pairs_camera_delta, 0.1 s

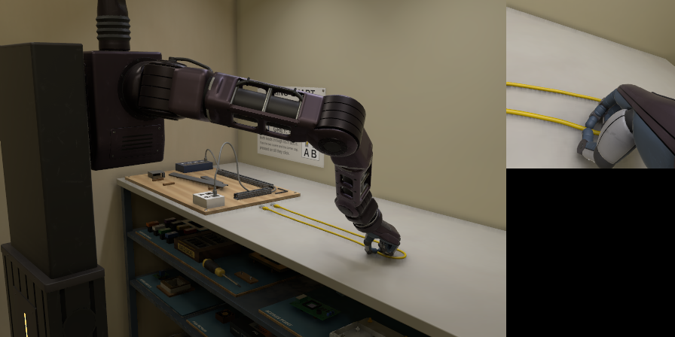R 299 205 1203, -5 86 52, 98 -4 18, 0, tips 15 29 90, 16 43 92, 5 38 53, -8 35 48, -18 34 43. Base. Camera 1287, 0 -98 -20

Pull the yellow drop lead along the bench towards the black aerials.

position x=+0 y=-7 z=-1 grip=+1 thumb thumb_x=+1 thumb_y=+11 thumb_z=-6 index index_x=+2 index_y=-11 index_z=-8 middle middle_x=+0 middle_y=+0 middle_z=+0 ring ring_x=+0 ring_y=+0 ring_z=+0 little little_x=+0 little_y=+1 little_z=-1 | base forward=+0 left=+0 turn_left=+0.0
